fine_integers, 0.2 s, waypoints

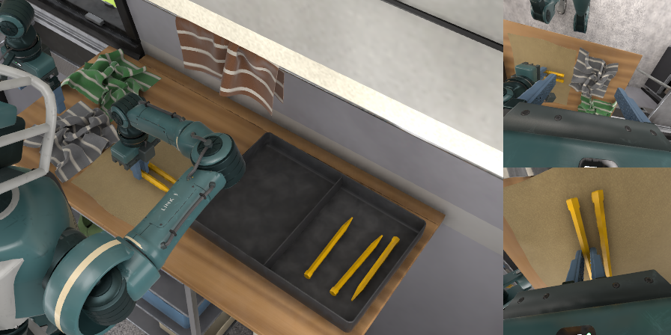R 405 58 22, 0 1 -100, 100 -1 0, 13. L 316 230 244, 0 0 -100, 0 100 0, 110. Base. Camera -255 -763 1290, 51 38 -78, 60 -80 0
40505,5764,2208,-22339,-22053,-74,1298,31584,22956,24366,-28,31383,8,11000,0,0,0

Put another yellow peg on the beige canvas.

40504,5764,1508,-22344,-22059,-91,860,31582,22956,24368,-28,31383,9,11000,-13,-6,0
